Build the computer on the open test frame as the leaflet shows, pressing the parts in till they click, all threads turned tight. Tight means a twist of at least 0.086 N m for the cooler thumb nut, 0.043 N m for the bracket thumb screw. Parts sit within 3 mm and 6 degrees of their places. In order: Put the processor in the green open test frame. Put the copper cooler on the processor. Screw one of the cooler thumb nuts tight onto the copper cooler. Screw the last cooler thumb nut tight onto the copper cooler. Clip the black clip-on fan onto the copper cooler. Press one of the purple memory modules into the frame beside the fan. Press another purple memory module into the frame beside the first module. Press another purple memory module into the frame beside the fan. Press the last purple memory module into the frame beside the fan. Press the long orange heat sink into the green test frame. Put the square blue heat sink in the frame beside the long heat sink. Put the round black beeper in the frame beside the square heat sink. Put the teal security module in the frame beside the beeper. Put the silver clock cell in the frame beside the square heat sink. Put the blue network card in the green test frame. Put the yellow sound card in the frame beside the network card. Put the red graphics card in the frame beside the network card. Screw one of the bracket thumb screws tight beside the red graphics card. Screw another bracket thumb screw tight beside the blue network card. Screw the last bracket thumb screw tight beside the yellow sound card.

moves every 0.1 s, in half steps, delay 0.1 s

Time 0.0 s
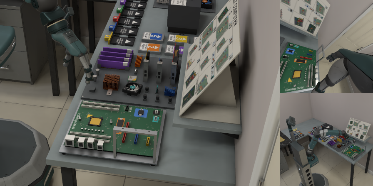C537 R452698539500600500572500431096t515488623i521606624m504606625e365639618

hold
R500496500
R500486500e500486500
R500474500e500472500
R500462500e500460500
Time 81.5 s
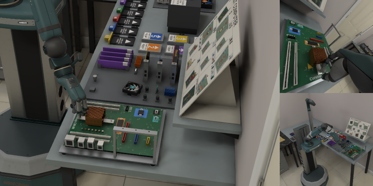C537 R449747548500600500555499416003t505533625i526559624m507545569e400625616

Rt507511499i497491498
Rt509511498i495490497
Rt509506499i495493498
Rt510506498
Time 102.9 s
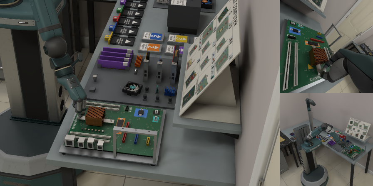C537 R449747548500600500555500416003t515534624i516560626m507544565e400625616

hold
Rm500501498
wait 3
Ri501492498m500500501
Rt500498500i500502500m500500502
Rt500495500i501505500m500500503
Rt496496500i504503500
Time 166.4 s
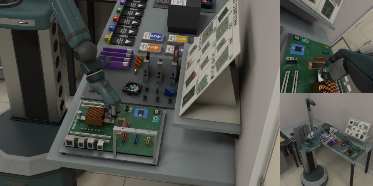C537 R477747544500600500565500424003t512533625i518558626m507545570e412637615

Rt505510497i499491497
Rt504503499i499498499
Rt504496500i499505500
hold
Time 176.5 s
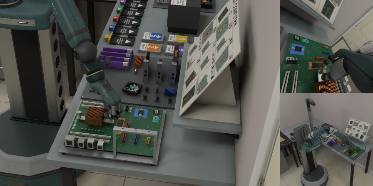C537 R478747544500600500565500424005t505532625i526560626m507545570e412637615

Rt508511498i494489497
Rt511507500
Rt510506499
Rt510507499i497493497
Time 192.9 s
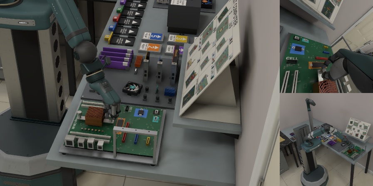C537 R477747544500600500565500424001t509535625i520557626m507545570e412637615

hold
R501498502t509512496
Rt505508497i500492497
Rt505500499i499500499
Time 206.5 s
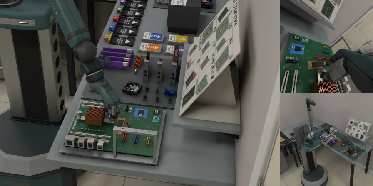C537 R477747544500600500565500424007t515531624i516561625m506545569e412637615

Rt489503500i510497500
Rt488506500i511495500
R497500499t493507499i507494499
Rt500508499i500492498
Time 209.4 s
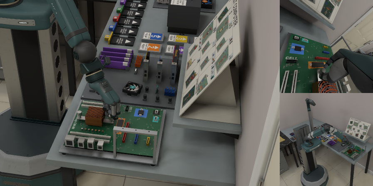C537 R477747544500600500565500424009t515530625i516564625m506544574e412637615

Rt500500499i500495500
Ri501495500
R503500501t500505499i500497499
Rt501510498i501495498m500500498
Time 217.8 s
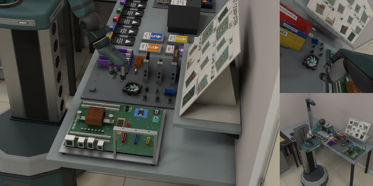C537 R482742597500600500583500445009t515530624i515564626m507543574e414618637

R511506608502482499500
R511504595502482499500
R511504576500484500500
R507504556500488500500
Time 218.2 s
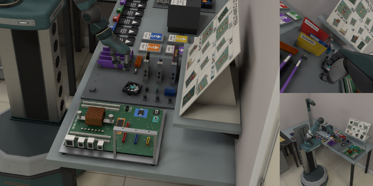C537 R484744617500600500590500456009t515530624i515564626m507543574e416615646

R504502534
R503500516
hold
R501500502
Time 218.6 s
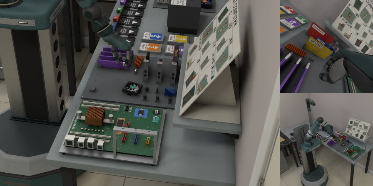C537 R484744623500600500591500459009t515530624i515564626m507543574e417614649

hold
Rt500498501i500503501m500500501
Rt500490502i500510501m499500510
Rt500478502i502520502m498514534
Rt500466499i506529500m497543546
Rt500471498i506526499m499557537
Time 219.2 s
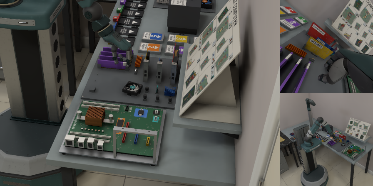C537 R484744623500600500591500459025t515519626i515575627m506544589e417615649

Ri506517498m502543516
Rt500490498i504510498m503521502
Ri502506498m502511499
hold
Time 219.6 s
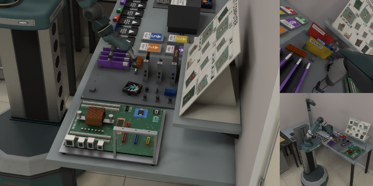C537 R484744623500600500591500459095t515490624i523602626m506599626e417615649

B502500499
B512500500
B528500500
B542500500
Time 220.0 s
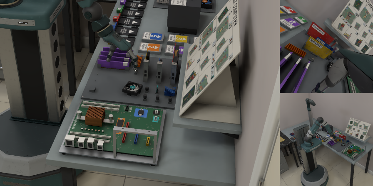C537 R484744622500600500591500459096t515488623i523602625m507606625e416615647

B545500500
B538500500
B522500501
hold
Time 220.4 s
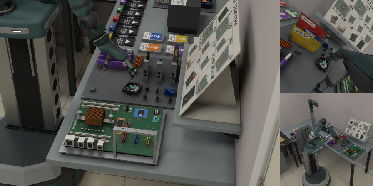C537 R481744604500600500591500459096t515488623i523602625m507606625e413615629

hold
hold
hold
hold
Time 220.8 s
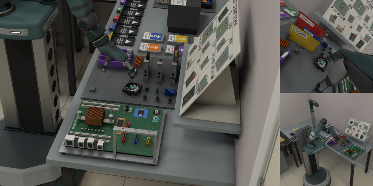C537 R481744604500600500591500460096t515488623i523602625m507606625e414615629

hold
hold
hold
hold
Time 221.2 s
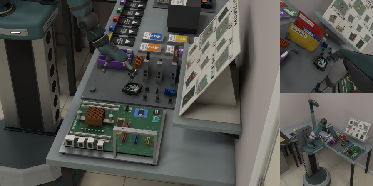C537 R481744604500600500591500460096t515488623i523602625m507606625e413615629

R513506494500500500500t500510501i501497500m500489500
R528514489
R537520484t500508501m500495500
R537520484t500503500m500497500
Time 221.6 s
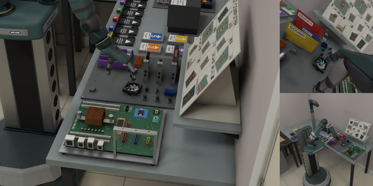C537 R486746602500600500591500460084t515497624i524596627m506597625e417618628

R529514487
R520510492t500502500i500507498m500499500
R510506497t500508501i500504499m500496500
Rt499500500i500504498m500499500
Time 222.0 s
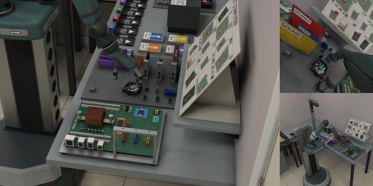C537 R490749600500600500591500460082t515499624i524597627m506595625e419621627

Rt500498500i500502499
Rm500502500
Ri500503498m500501500
Ri500504498
hold
Rt500506500i500506498m500497500
Rt500516501i500501500m500492500
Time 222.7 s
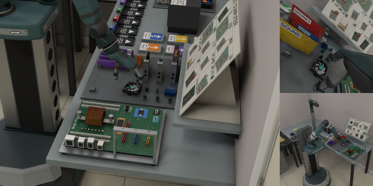C537 R491749600500600500591500460081t515499624i523595627m506595625e420622627

Rt501526500i500494501m500488500
Rt500494499i501503498m500504500
Rt500485499m500508500
R502500499i501504498
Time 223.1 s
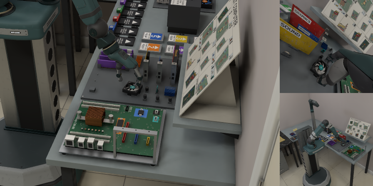C537 R491749600500600500591500460059t516516625i523593628m506587625e420622627

R515508493i500498499
R529520487i500497500
R528530489
R513532494
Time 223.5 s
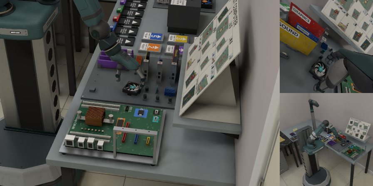C537 R494752598500600500591500460081t515499624i524595625m506595625e423626625

R502522499
hold
hold
R498500501
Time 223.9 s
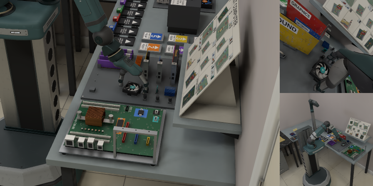C537 R495755598500600500591500460081t515499624i524595626m506595625e424628625

Rt500504500i500497500m500496500
Rt500505500i500496500m500495500
Rt500505500i500496500m500495500
Rt500505500i500496500m500495500
Rt500505500i500496500m500495500
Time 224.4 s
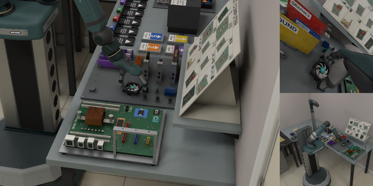C537 R495755598500600500591500460072t515504624i524591626m506590625e424628625

Rt500505500i500496500m500495500
Rt500505500i500495500m500495500
Rt500505500i500495500m500495500
Rt500504500i500495500m500495500
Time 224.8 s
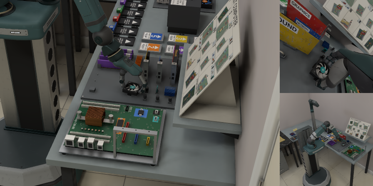C537 R495755598500600500591500460060t516509624i524585625m506584625e424628625

Rt500499500i500495500m500501500
Rt499500500i500500499m500499500
Rt500509500i500497500m500496500
Rt501521498i499493499m500491498
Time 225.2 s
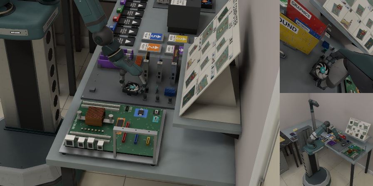C537 R495755598500600500591500460058t515509624i524582625m506582625e424628625

Rt502529495i499487499m500487497
Rt502526495
Rt502527495i499486499m499485497
hold
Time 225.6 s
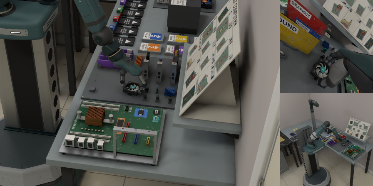C537 R495755598500600500591500460054t516512624i524582625m506582625e424628625

hold
hold
R500486500
R497472505500498500500
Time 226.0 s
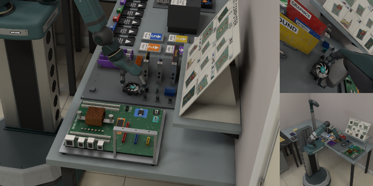C537 R495755598500600500591500460054t516512624i524581626m506581625e424628625

R485460534500494500500
R473456567500490500500
R463452591500486500500
R459454598500484500500
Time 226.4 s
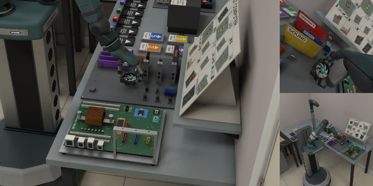C537 R491747607501600500593499464054t516512624i524581626m506581625e420621629

R458454601500482500500
R459454603501480502500
R463458595501482502500
R467466583501484502500
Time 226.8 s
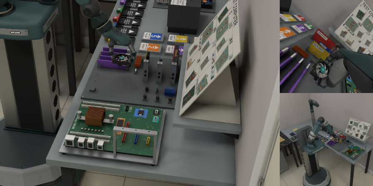C537 R483738627500600499597499477054t516512624i524581626m506581625e412610639

R478474563503488501500
R486482544503492501500
R493490523500496500500
R497496511500498500500
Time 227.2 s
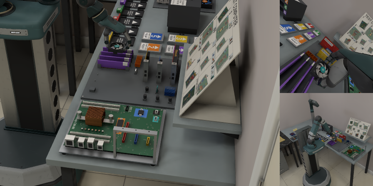C537 R478733638500600500599500484054t516512624i524581626m506581625e405605645

hold
R501500502
Rt500527495i499486498m500486497
hold
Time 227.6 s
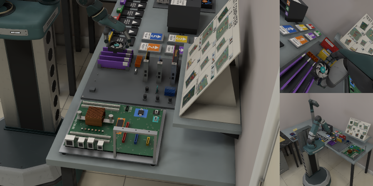C537 R478733639500600500599500485054t516512624i524581626m506581625e404604646

B502500500
B509500500
B520500500
B531500500
